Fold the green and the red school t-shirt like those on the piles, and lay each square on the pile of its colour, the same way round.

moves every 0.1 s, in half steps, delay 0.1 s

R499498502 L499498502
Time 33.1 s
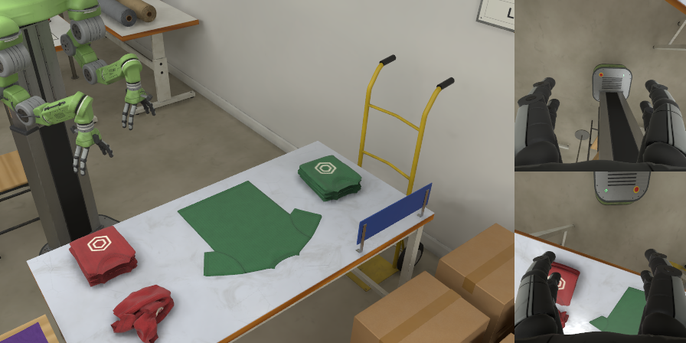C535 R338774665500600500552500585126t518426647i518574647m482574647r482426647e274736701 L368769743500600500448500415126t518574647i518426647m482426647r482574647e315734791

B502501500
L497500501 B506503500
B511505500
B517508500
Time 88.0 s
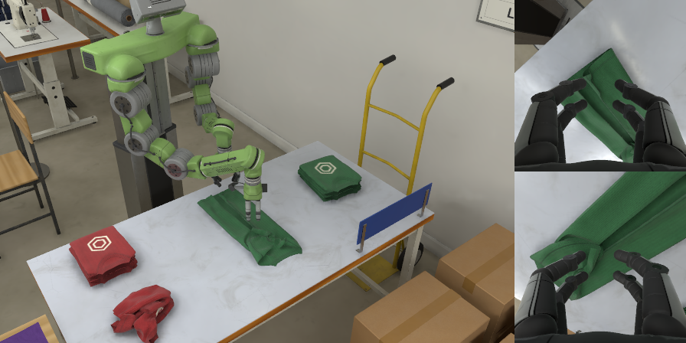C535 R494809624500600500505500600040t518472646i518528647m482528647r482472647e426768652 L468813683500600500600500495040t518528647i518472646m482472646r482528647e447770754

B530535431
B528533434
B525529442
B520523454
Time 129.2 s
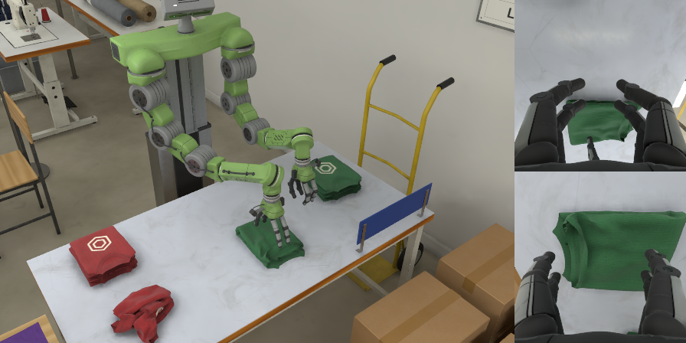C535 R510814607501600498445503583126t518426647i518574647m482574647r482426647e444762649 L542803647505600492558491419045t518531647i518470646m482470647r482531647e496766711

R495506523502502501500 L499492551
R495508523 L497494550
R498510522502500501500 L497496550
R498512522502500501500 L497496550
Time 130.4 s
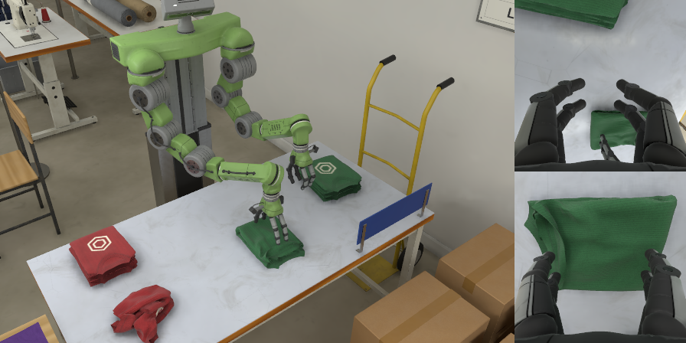C535 R509819615500600500446500584126t518426647i518574647m482574647r482426647e442765653 L541802667505600493558491419045t518531647i518470646m482470647r482531647e489767724

hold
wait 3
R497500505500494500500
R495502508500486500500
R494510510500478500500
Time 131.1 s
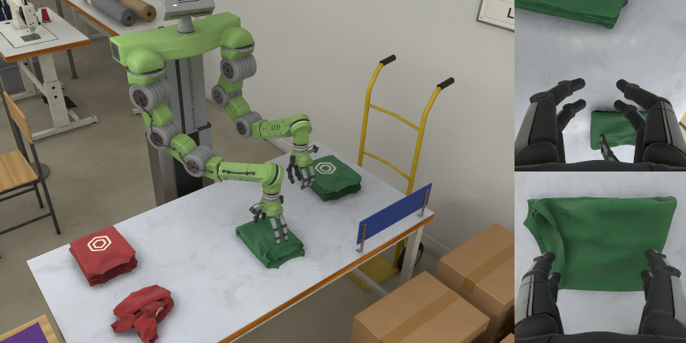C535 R509819616500600500442500582126t518426647i518574647m482574647r482426647e442766653 L541802667505600493558491419045t518531647i518470646m482470647r482531647e489767724

R491520511500474500500
R491528511502474501500
R492532509503478499500
R495528504501486498500
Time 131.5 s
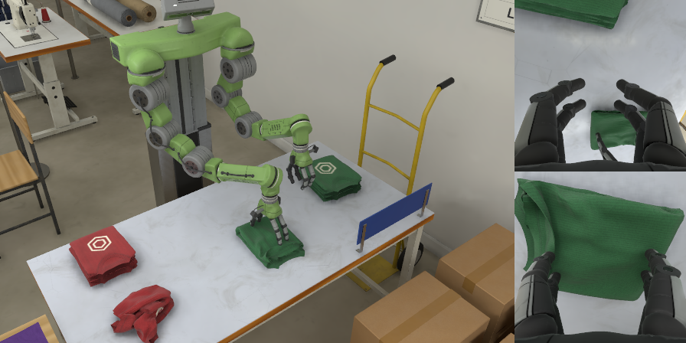C535 R508825618500600500428499570126t518426647i518574647m482574647r482426647e440768654 L541802667505600493558491419045t518531647i518470646m482470647r482531647e489767724

R495522504
R496510502498498499500
hold
hold
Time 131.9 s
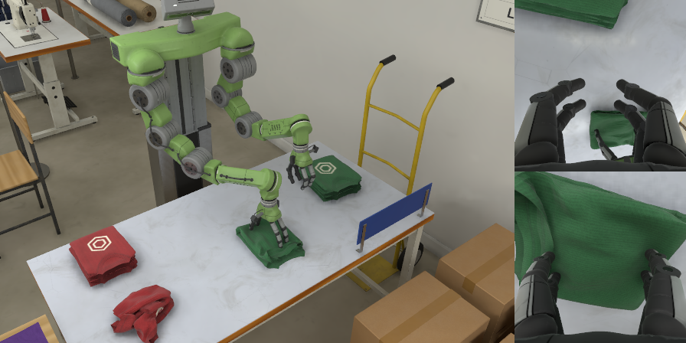C535 R507828619500600500426500568126t518426647i518574647m482574647r482426647e439769655 L541802667505600493558491419045t518531647i518470646m482470647r482531647e489767724

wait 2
Rt501501500
R500502500i500501499r500500499
hold
Rm500500499
hold
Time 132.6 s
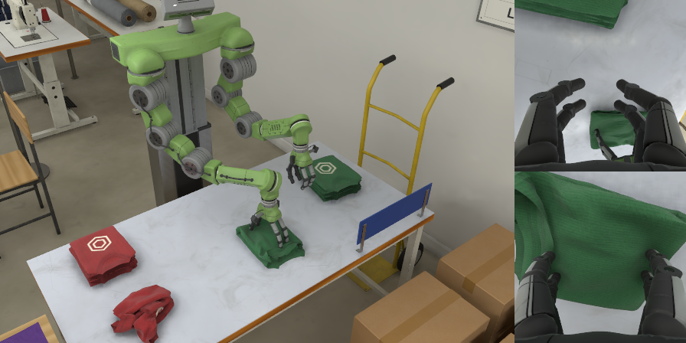C535 R508828618500600500426500568126t519426647i518575646m482574646r482426646e439769655 L541802667505600493558491419045t518531647i518470646m482470647r482531647e489767724

hold
R497502501t499500500i500499500
Rm500500501r500500501
hold
hold
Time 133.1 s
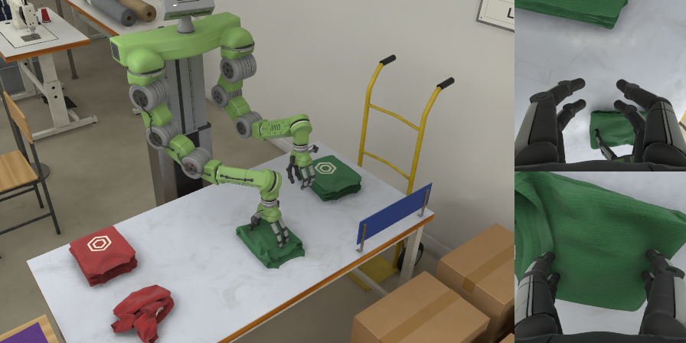C535 R508828618500600500426500568126t518426647i518574646m482574647r482425647e439769655 L541802667505600493558491419045t518531647i518470646m482470647r482531647e489767724

Ri500500501
Rr500501500
R496500502i500499501
R495500504502506501500
R493502507502514501500
R491502511500524500500
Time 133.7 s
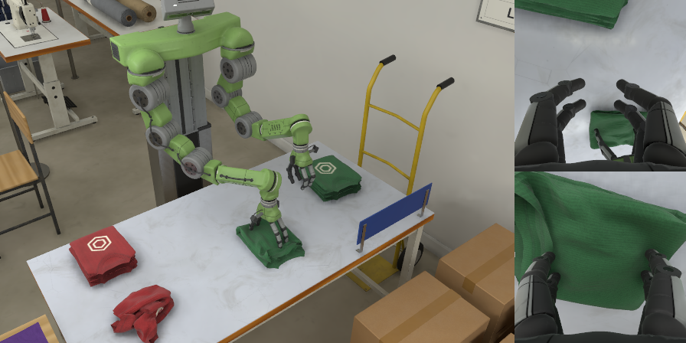C535 R507828619500600500430500571126t518426646i518574647m482574647r482426646e439769655 L541802667505600493558491419045t518531647i518470646m482470647r482531647e489767724

R487500513500532500500t501500500
R486502515500536500500
R488502516500536500500
R488502516502536501500
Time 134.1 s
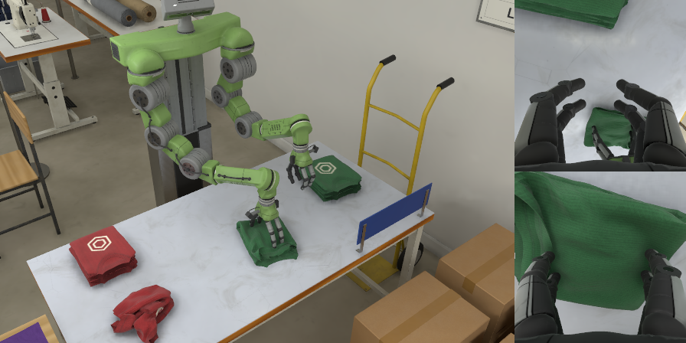C535 R505828622500600500449500586126t519426646i518574647m482574647r482426646e436771657 L541802667505600493558491419045t518531647i518470646m482470647r482531647e489767724

R489502514502536501500r500501501
R489502514500534500500m500500499
R488502516500534500500t500501501
R488502516500536500500i500500499
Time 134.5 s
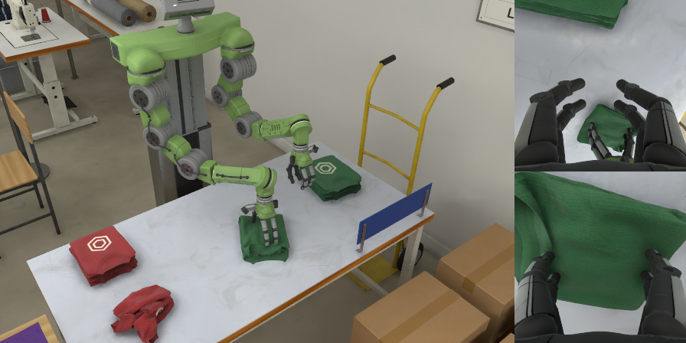C535 R503828625500600500471500596126t519425646i518573647m482573646r482426647e434773659 L541802667505600493558491419045t518531647i518470646m482470647r482531647e489767724

R488502516500536500500i500501499
R488504516502536501500t500502500
R489504514502534501500m500501500
R490502513502528501500r500501500
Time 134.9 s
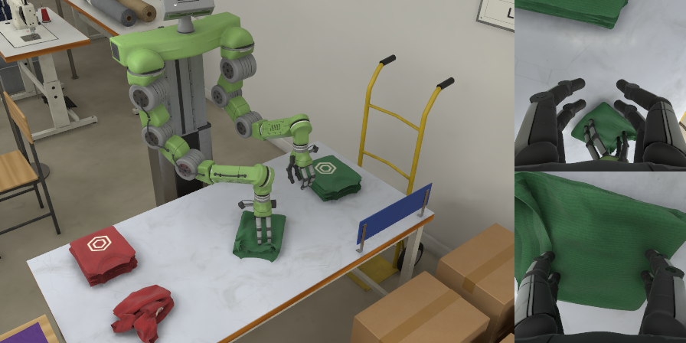C535 R501828627500600500496500600126t519426646i518574646m482574646r482426647e432775661 L541802667505600493558491419045t518531647i518470646m482470647r482531647e489767724

R492502509502520501500i500501500
R494502506
R495502504500504500500
R496502502
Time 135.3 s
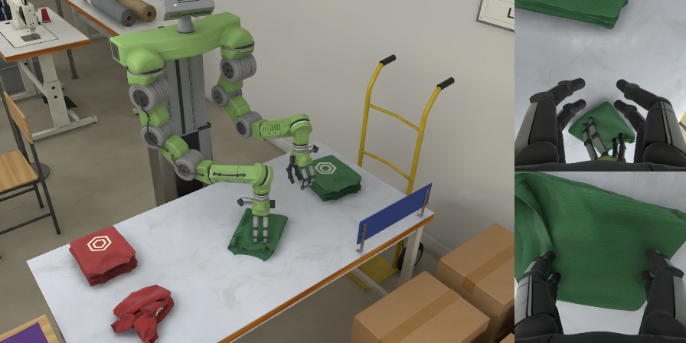C535 R500828628500600500505500600126t519426646i518575646m482574646r482426647e431775661 L541802667505600493558491419045t518531647i518470646m482470647r482531647e489767724

Rt499501501m500500501
hold
Ri500500501m500499501
hold
Ri500499501
Ri500499500
hold
Rt501500500
hold
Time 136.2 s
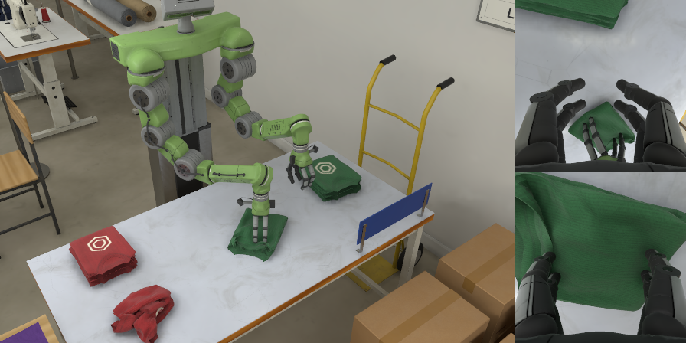C535 R500828628500600500506500600126t519426647i518574647m482574646r482426647e431775661 L541802667505600493558491419045t518531647i518470646m482470647r482531647e489767724

Rm500500499
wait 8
Rm500500501
hold
Ri500499500m500499501
Rt500500499i500499499
hold
hold
hold
Rt500501501
Ri500500501
Rm500500499
Rt499501501
Ri500499501
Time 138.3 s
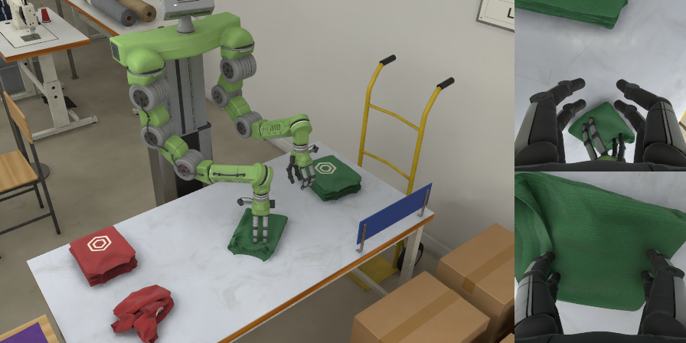C535 R500828628500600500506500600126t518426647i518574647m482574646r482426647e431775661 L541802667505600493558491419045t518531647i518470646m482470647r482531647e489767724

hold
Rt500501500
hold
R496502502500502500500
R495502504500508500500m500500501
R493502507502518501500
R490502513502528501500r500499500
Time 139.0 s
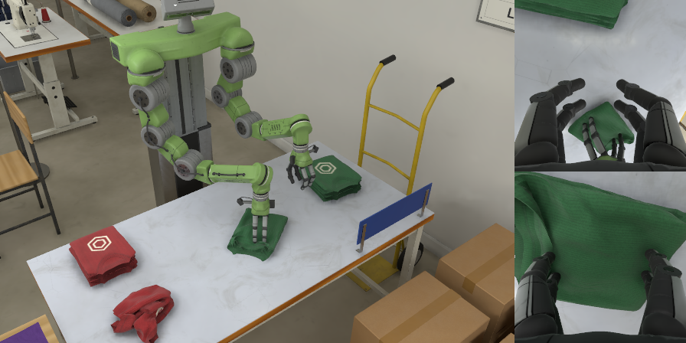C535 R500828629500600500512500599126t518426646i518574647m482574646r482426647e431776662 L541802667505600493558491419045t518531647i518470646m482470647r482531647e489767724

R488504516500534500500t501501500r500499500
R488502516500536500500r500501500
R488502516500538500500t501501501r500501500
R488502516500538500500r500501500
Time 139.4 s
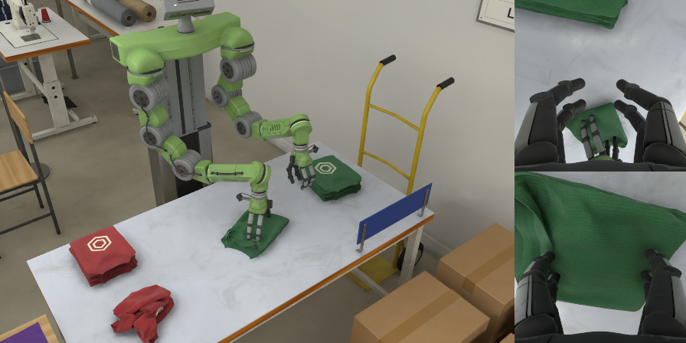C535 R498828632500600500536500593126t519426646i518574647m482574647r482426646e428777663 L541802667505600493558491419045t518531647i518470646m482470647r482531647e489767724

R488502516502538501500
R488502516502538501500
R487502518500538500500i500501500
R487502518500538500500
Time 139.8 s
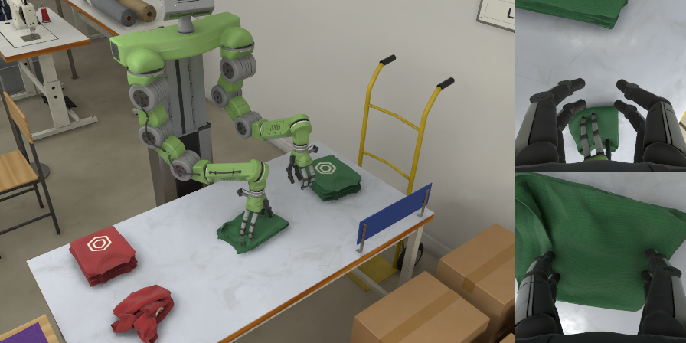C535 R496828635500600500560500580126t519426647i518574647m482574647r482426646e426779665 L541802667505600493558491419045t518531647i518470646m482470647r482531647e489767724

R488502516500538500500
R486502515500538500500r500501501
R486502515500538500500
R488502516502536501500
